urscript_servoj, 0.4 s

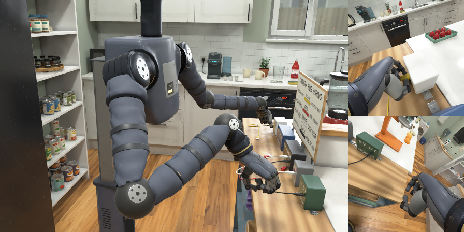R joints 21 38 -39 130 16 -92 51, 451 -164 138, 0 0 -100, 100 0 0, 4, tips 18 33 106, 18 61 108, 6 43 74, -10 40 66, -22 39 59. L joints 14 43 15 55 3 -51 86, 477 757 33, 41 10 -91, 13 -99 -5, 3, tips 16 -34 107, 18 -60 109, 7 -45 63, -10 -43 55, -22 -42 51. Torso joints 874. Base. Camera 453 -962 607, -30 91 -30, 95 32 1
servoj([0.3710, 0.6585, -0.6890, 2.2635, 0.2833, -1.6098, 0.8942]) # right
rq_move(245) # right
set_thumb([0.018, 0.033, 0.106]) # right
set_index([0.018, 0.061, 0.108]) # right
set_middle([0.006, 0.043, 0.074]) # right
set_ring([-0.010, 0.040, 0.066]) # right
set_little([-0.022, 0.039, 0.059]) # right
servoj([0.2376, 0.7571, 0.2562, 0.9631, 0.0442, -0.8894, 1.4985]) # left
rq_move(247) # left
set_thumb([0.016, -0.034, 0.107]) # left
set_index([0.018, -0.060, 0.109]) # left
set_middle([0.007, -0.045, 0.063]) # left
set_ring([-0.010, -0.043, 0.055]) # left
set_little([-0.022, -0.042, 0.051]) # left
set_torso([0.874])
set_base([0.000, 0.000, 0.0000])

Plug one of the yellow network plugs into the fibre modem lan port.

set_little([-0.021, 0.039, 0.059]) # right
servoj([0.1654, 0.7805, 0.3062, 1.1017, 0.0852, -0.9846, 1.4836]) # left
rq_move(234) # left
set_thumb([0.016, -0.032, 0.106]) # left
set_index([0.018, -0.063, 0.109]) # left
set_ring([-0.011, -0.043, 0.056]) # left
set_base([0.000, 0.000, 0.0005])
